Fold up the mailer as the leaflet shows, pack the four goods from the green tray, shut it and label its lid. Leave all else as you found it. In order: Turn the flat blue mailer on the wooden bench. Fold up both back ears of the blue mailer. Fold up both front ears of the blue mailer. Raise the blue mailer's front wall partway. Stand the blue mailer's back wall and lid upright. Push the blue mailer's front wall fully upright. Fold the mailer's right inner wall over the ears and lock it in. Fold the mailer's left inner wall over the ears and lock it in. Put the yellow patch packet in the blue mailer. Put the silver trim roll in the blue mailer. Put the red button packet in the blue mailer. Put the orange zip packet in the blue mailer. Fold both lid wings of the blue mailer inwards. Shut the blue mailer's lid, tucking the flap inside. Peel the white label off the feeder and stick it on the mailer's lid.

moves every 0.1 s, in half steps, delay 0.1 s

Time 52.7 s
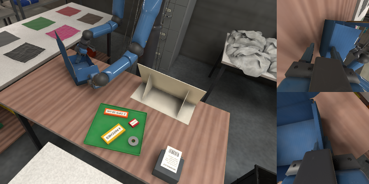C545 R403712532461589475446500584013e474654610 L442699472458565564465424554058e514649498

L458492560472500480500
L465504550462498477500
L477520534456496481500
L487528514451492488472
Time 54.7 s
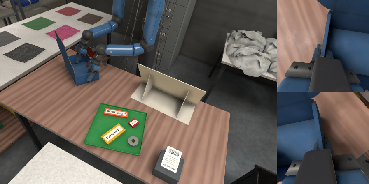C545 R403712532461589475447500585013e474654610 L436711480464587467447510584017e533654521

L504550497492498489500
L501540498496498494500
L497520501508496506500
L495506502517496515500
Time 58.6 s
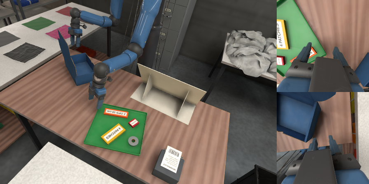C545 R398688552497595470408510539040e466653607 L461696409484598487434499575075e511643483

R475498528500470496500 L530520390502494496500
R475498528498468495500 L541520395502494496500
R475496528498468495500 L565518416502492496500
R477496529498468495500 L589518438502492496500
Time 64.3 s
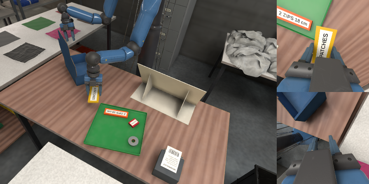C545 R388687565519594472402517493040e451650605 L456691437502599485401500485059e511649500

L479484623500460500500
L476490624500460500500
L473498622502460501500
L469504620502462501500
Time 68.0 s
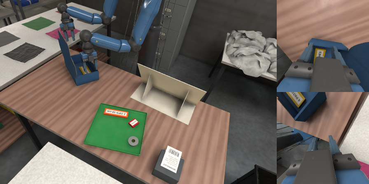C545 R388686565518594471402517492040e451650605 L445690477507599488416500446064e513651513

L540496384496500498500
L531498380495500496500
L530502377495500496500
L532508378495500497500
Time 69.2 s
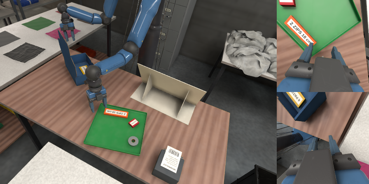C545 R388686565518594471402517493040e451650605 L470698400512598482416500446064e506639478

L551518389495500497500
L566516399495500497500
L584514416
L602512435496500498500
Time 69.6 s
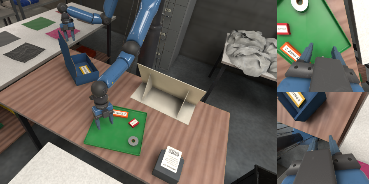C545 R388687565518594471402517493040e451650605 L484702379514597479416500446064e508629463

L614510452495500497500
L617510463495500497500
L617510467496500498500
L610508473496500498500
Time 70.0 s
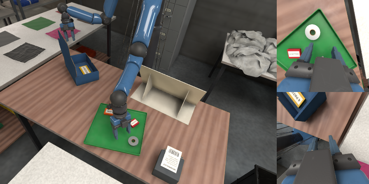C545 R388686565518594471402517492040e451650605 L510704370515596477416500446064e518629459

L568506484
L522502495
hold
hold
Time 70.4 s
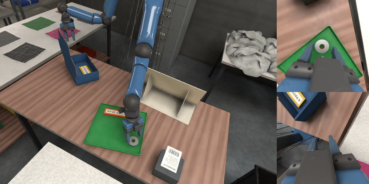C545 R388686565518594472402517493040e451650605 L519705368515596476416500446064e522629458

hold
hold
L501522503
L500544504500500500497
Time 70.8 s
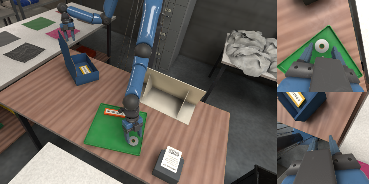C545 R388686565518594471402517492040e451650605 L519707368516596476416500446064e522628458

L500542504
L500528500
L500514500
L500502500
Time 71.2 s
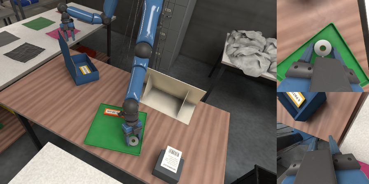C545 R388686565518594472402517493040e451650605 L519714368516596476416500446061e522625455

hold
L500500500500500500497
L500500500
L500500500500500500497
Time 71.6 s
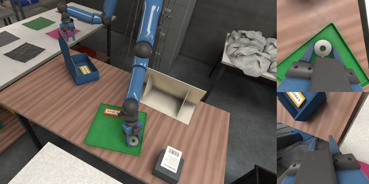C545 R388686565518594471402517493040e451650605 L519714368516596475416500446058e522625455

hold
L500498500500500500497
hold
hold
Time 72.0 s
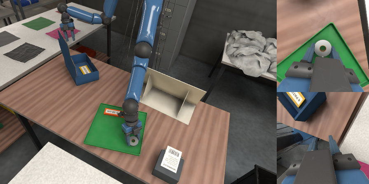C545 R388686565518594472402517492040e451650605 L519714368516596476416500446052e522625455

hold
R500496500 L500496500
R500484500e498486499 L500484500e501490503
R500470500e500470500 L500468500e499472502
R500456500e498460499 L502454501e500466504
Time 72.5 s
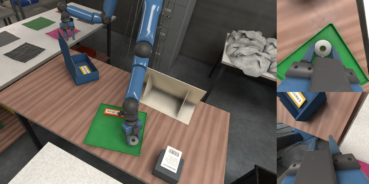C545 R388683565518594472402517493040e451647605 L519710368516596476416500446052e522622455

R502450501e498458499 L501450503e502470510
R502454501e498460499 L500454500e500466504
R500462500e500462500 L500462500e500462500
R500462500e500462500 L500462500e499462502
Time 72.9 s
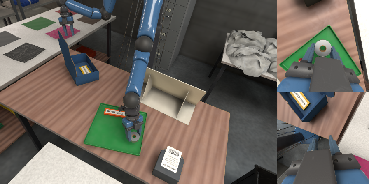C545 R388673565518594472402517493040e451638605 L519700368516596475416500446052e522615456

R500464500e500460500 L500464500e500462500
R499462502e500460500 L500462500e500462500
R499462502e500460500 L500462500e500460500
R500466500e500460500 L500466500e499456497
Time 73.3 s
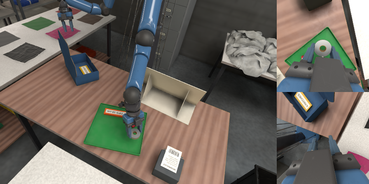C545 R388664565518594472402517493040e451630605 L519692368516596475416500446052e522606456

R502480501e504468502 L500478500e497458492
Re502484501 L500492500e498476495
R500500500 L500500500e500496500
Le499504502
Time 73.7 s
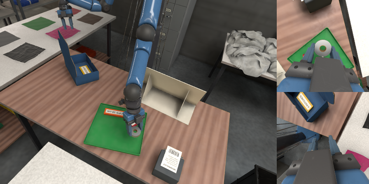C545 R388662565518594472402517493040e451626605 L519690368516596475416500446052e522600455

hold
hold
L480498524498512499500
L459498549498524499500
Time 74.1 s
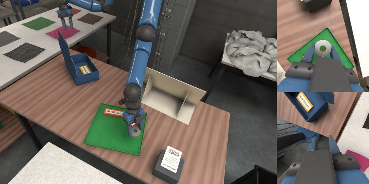C545 R388662565518594472402517493040e451626605 L517689370515596474414500449052e521604458

L451500561500526500500
L439496568500532500500
L425498582500538500500
L419500592500542500500
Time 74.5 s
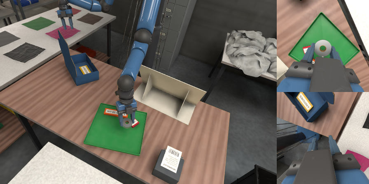C545 R388662565518594472402517493040e451626605 L503689385508595471404500471052e520618478

L420500593501544498500
L419500592503544499500
L419500592502544501500
L419500592500544500500
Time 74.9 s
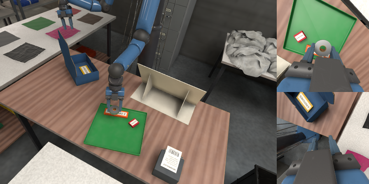C545 R388662565518594472402517492040e451626605 L485689405499596471400501504052e520625495

L419500592500544500500
L419500592502542501500
L421500595502542501500
L428500599502544501500
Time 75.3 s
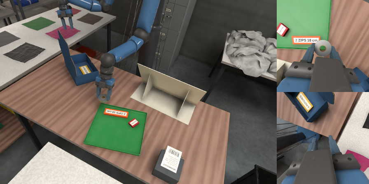C545 R388662565518594472402517493040e451626605 L468689426490596472407501536052e521628506

L435500604501544503500
L440500607499544502500
L444502608500544500500
L442504608502544501500
